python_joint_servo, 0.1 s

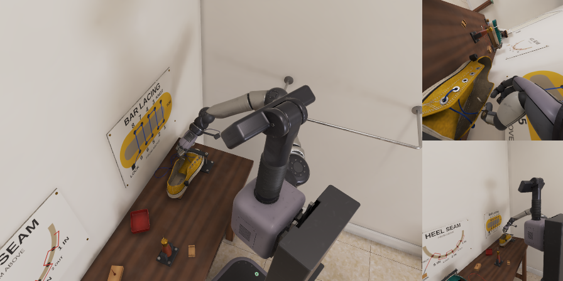R joints 116 45 42 94 -11 -39 -112, 513 -80 127, 29 22 -93, -21 96 17, 5, tips 14 26 90, 15 52 92, 5 36 62, -8 34 55. Torso joints 745. Base. Camera -161 426 1098, 48 -49 -73, -71 -71 0
arm.servo_j([2.030, 0.786, 0.731, 1.646, -0.191, -0.676, -1.959])
arm.gripper.move(0.005)
arm.move_thumb(0.014, 0.026, 0.090)
arm.move_index(0.015, 0.052, 0.092)
arm.move_middle(0.005, 0.036, 0.062)
arm.move_ring(-0.008, 0.034, 0.055)
torso.move(0.745)
base.move(0.000, 0.000, 0.000)

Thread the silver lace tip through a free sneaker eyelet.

arm.servo_j([1.912, 0.777, 0.803, 1.539, -0.146, -0.826, -2.060])
arm.gripper.move(0.006)
arm.move_thumb(0.014, 0.027, 0.090)
arm.move_index(0.015, 0.053, 0.092)
arm.move_ring(-0.008, 0.033, 0.055)
